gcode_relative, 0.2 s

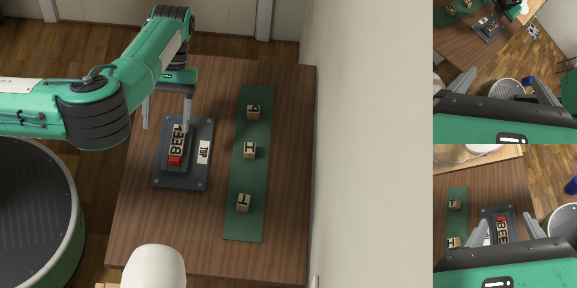R 537 -284 118, -23 -61 -76, -94 35 0, 70. L 523 56 241, -18 -75 -63, -92 -9 38, 110. Base. Camera 425 -1118 1340, 14 52 -84, 97 -25 1

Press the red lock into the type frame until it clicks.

T1 G91 G1 X-0.8 Y11.0 Z11.2
T2 G91 G1 X0.1 Y0.5 Z-0.1
